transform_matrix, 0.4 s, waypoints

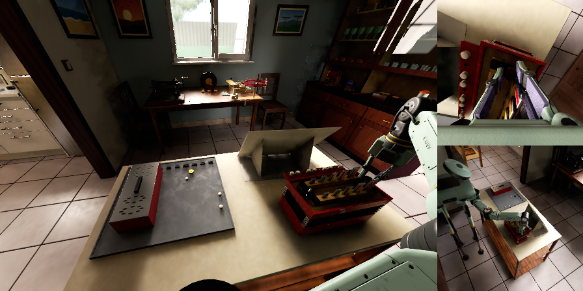R 526 -585 180, 0 0 -100, -93 -37 0, 22. Base. Camera 243 -12 571, 81 -11 -58, -13 -99 0
matrix: 0.366 -0.931 0.001 0.526 -0.931 -0.366 -0.001 -0.585 0.001 -0.001 -1.000 0.180; gripper: 0.022
base: 0.000 0.000 0.000

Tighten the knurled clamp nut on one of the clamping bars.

matrix: 0.625 -0.781 0.002 0.526 -0.781 -0.625 -0.001 -0.585 0.001 -0.001 -1.000 0.182; gripper: 0.037
